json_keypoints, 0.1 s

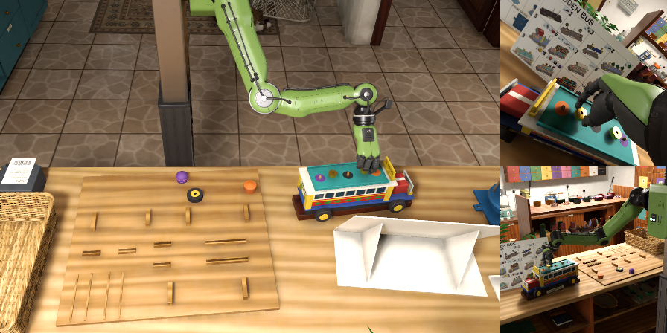R 472 -526 170, 0 -1 -100, 2 -100 1, 1, tips 2 36 125, 28 60 125, 6 44 70, -10 42 62. Base. Camera 0 -1477 1172, 9 69 -72, 100 -8 4
{"arm": {"points": [472.2, -524.3, 289.7, 472.1, -515.3, 169.6, 472.5, -536.0, 169.8], "thumb": [1.9, 36.3, 124.6], "index": [28.0, 59.9, 125.0], "middle": [6.4, 44.3, 69.5], "ring": [-9.9, 42.1, 61.9]}, "base": [0.0, 0.0, 0.000]}

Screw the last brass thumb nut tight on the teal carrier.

{"arm": {"points": [472.0, -524.4, 289.7, 471.8, -515.8, 169.6, 472.3, -535.8, 169.8], "thumb": [12.5, 44.2, 123.6], "index": [22.9, 50.8, 121.9], "middle": [6.3, 44.2, 69.6], "ring": [-9.9, 42.1, 62.0]}, "base": [0.0, 0.0, -0.001]}
